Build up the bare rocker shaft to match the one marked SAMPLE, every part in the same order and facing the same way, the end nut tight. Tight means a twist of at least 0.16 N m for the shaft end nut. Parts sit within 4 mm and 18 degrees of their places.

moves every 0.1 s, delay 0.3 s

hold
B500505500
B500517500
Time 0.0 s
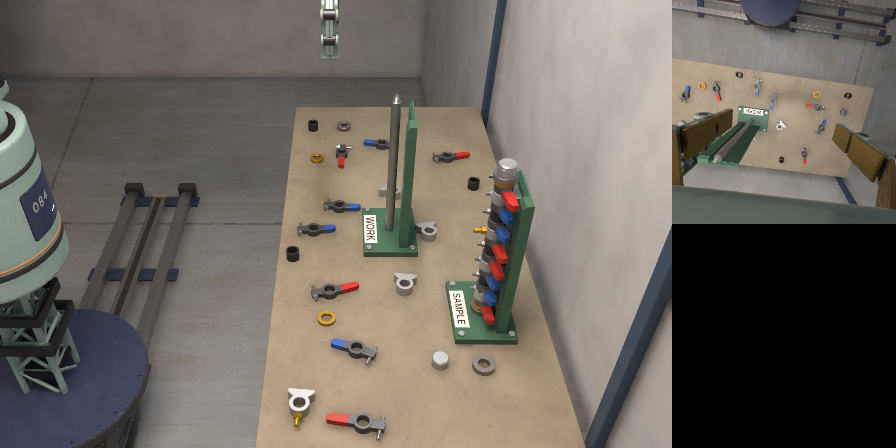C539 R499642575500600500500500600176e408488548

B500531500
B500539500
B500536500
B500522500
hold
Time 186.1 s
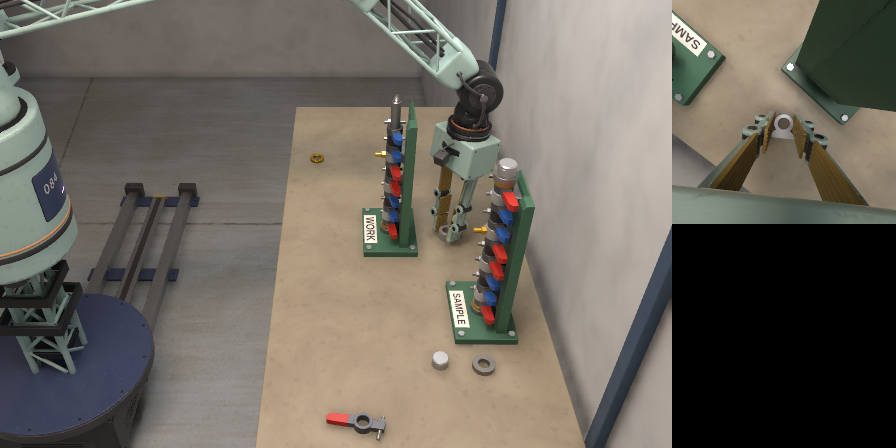C539 R564735535492600495445500584035e477581539

R500493500
R500483500
R500467500
R500454500500500500500
R501440500
R501431501
R500428501500503501500
R500427501500507501500
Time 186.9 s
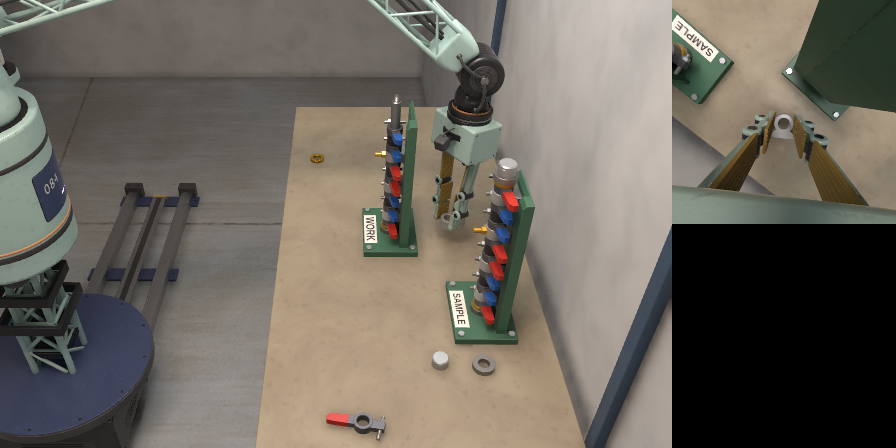C539 R564724535493600495445501584035e474571539

R500427501500514502500
R499428501501519502500
R494428501501522502500
R487430501501522502500
R475435503500522502500
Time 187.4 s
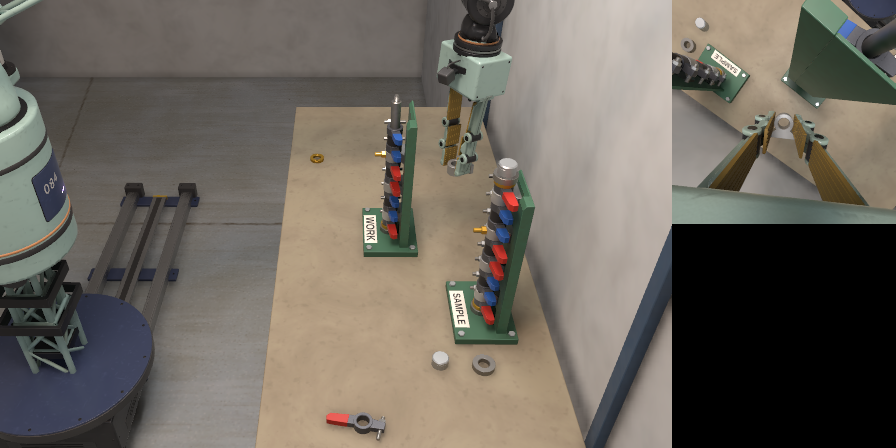C539 R565687536494600495454501589035e465549539

R465443503500521502500
R456455503500516502500
R453468503501510503500
R456482503
R463491502
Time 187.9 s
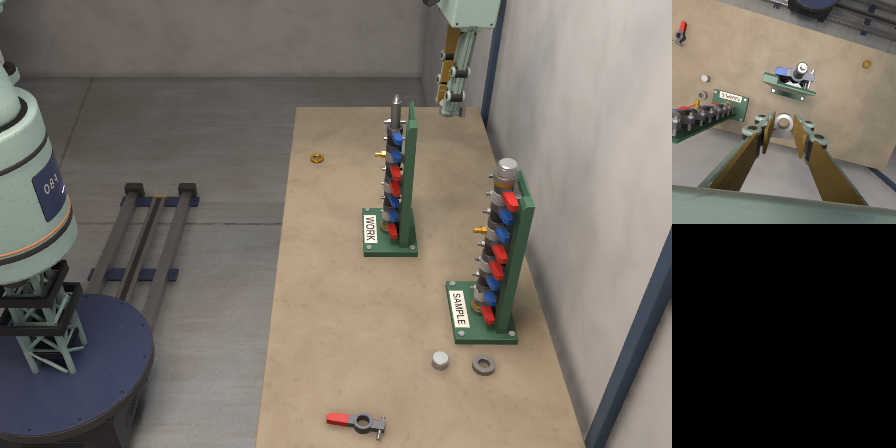C539 R555653536493600499491501600035e451526538

R473496502
R481498502
R489500501
R494500501
hold
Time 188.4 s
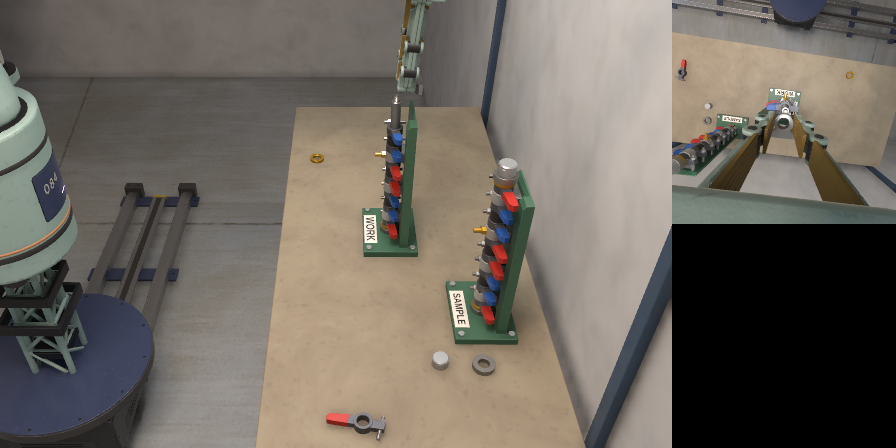C539 R535643537492600500500500600035e435508538

R499500500
hold
hold
R500504500
R500508500
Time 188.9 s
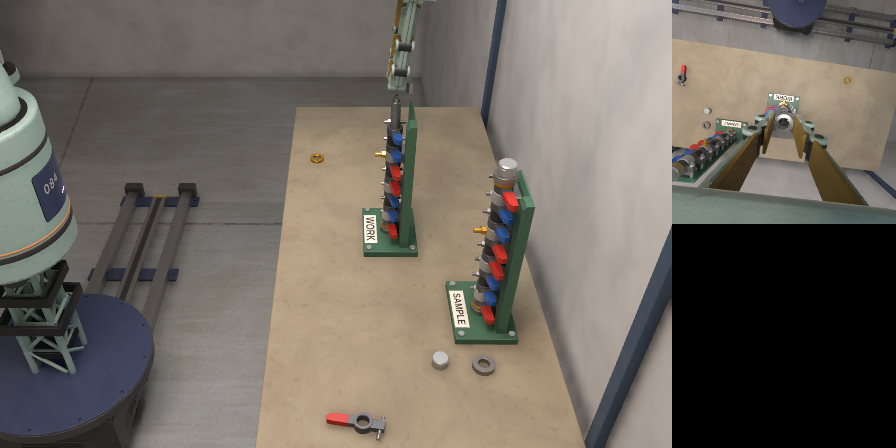C539 R532643538490600500500500600035e434506538

R500513500
R500514501
R500514501
R500512500
R500512500
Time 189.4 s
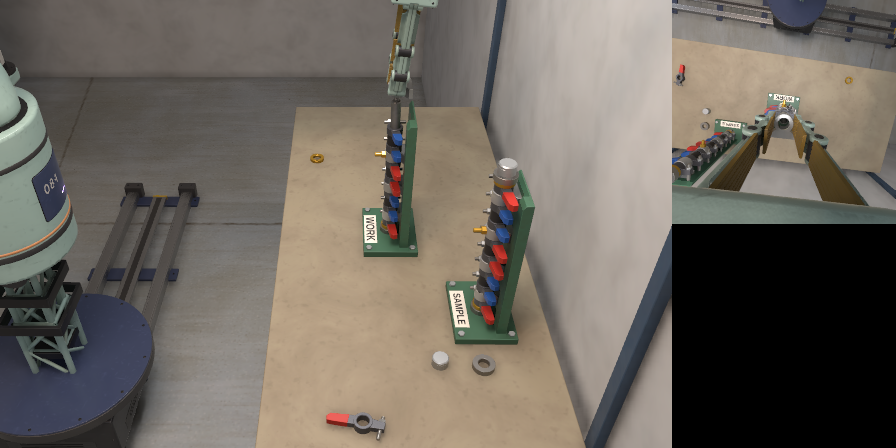C539 R532646538490599500500500600035e435508538

R500513500500500498500
R499516500500500494500
R498517500500500490500
R499517500500500491500
R500516500
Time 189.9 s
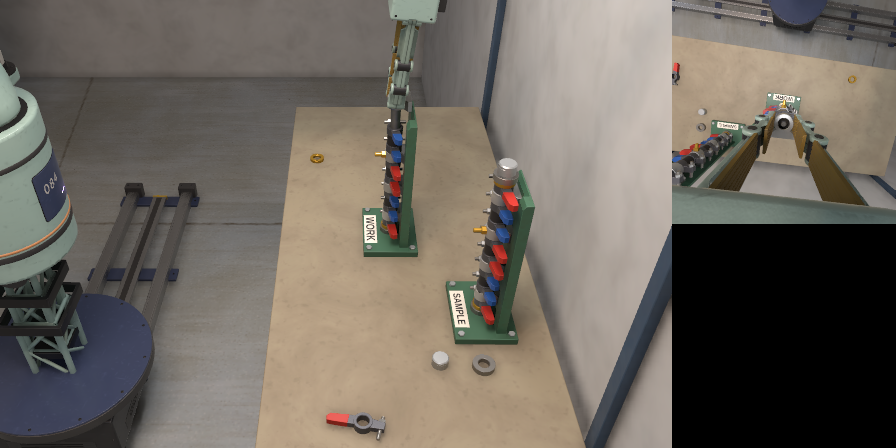C539 R532653538491600500500500600035e437510538

R500514500
R500510500
R500506500
R500503500500500500510
R500502500500500500508
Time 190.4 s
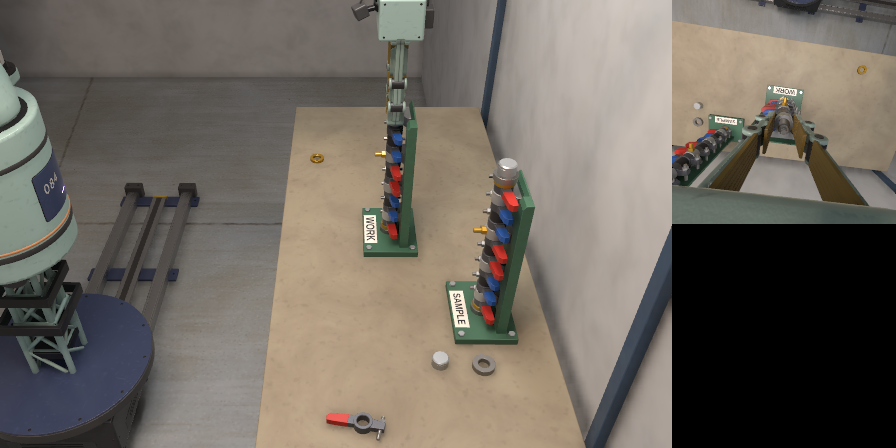C539 R531662538500600500500500600035e436508538

hold
hold
hold
hold
R494498500
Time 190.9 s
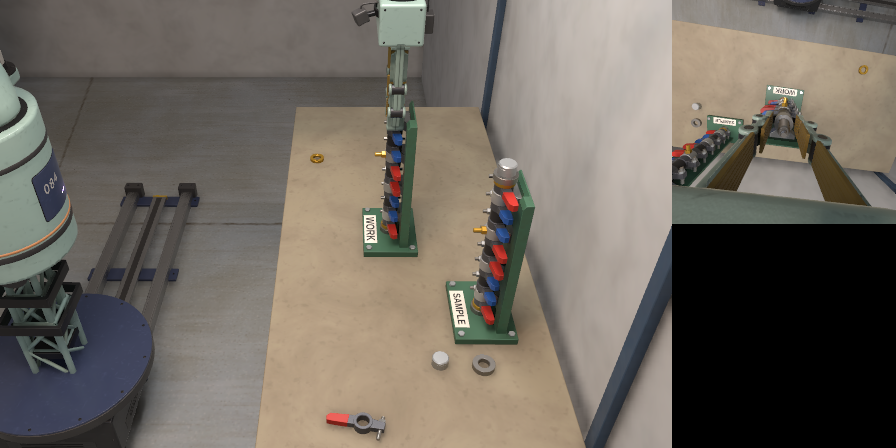C539 R531664538500600500500500600043e436509538

R487494500
R475488500
R467484500500500500540
R463486495500501501540
R466491488500502501540
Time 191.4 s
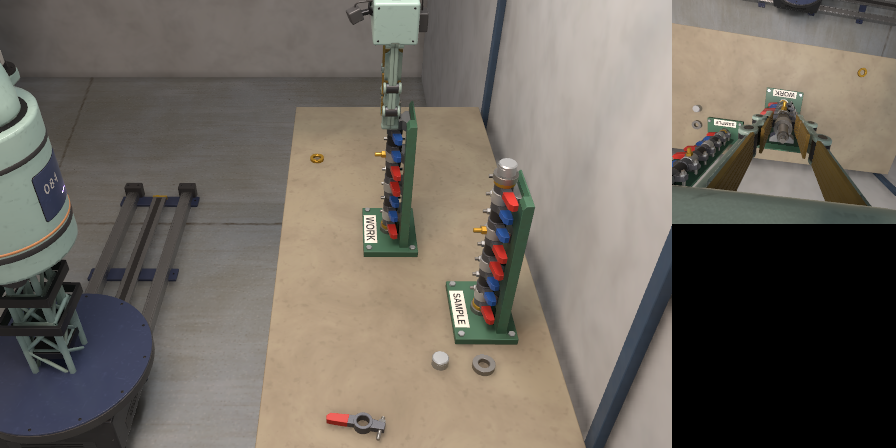C539 R528662538501600500500500600043e435507538

R471501474500504502540
R475509461500506502540
R484520449500508502536
R491526442500509501500
R496530439500513501500
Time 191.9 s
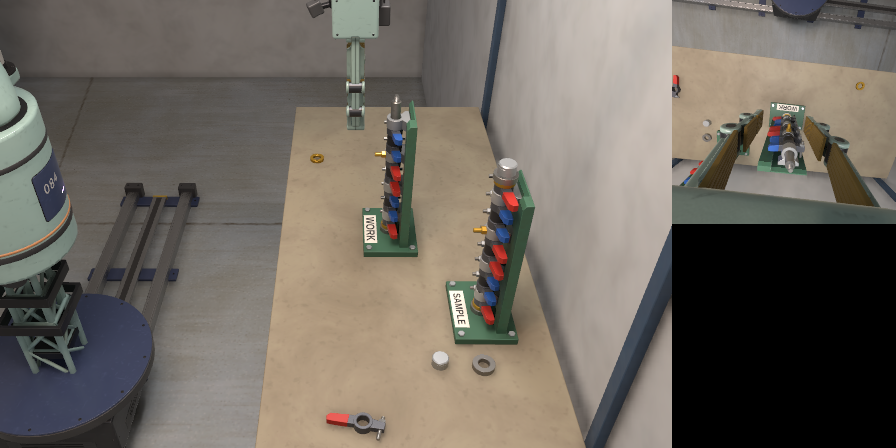C539 R511658530501600500504500600087e422496535

R498530437499518501500
R500531438498526500500
R501531437498532500500
R501531437498536500500
R503532438498537500500
